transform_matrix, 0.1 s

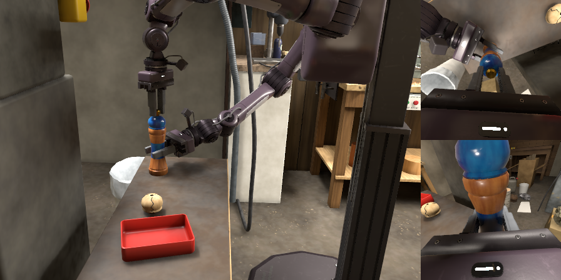R 553 168 793, 62 76 -17, 77 -63 0, 40. L 541 154 923, 0 0 -100, 24 97 0, 29. Base. Camera 101 1130 1195, 25 -91 -32, -96 -28 3
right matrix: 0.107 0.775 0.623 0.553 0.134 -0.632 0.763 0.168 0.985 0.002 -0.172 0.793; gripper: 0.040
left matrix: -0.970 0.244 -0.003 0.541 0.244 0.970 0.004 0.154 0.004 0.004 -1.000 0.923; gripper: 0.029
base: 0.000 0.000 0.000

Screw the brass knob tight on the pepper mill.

right matrix: 0.106 0.774 0.624 0.552 0.133 -0.633 0.762 0.168 0.985 0.002 -0.171 0.794; gripper: 0.030
left matrix: -0.970 0.242 -0.004 0.541 0.242 0.970 0.003 0.155 0.005 0.002 -1.000 0.923; gripper: 0.000
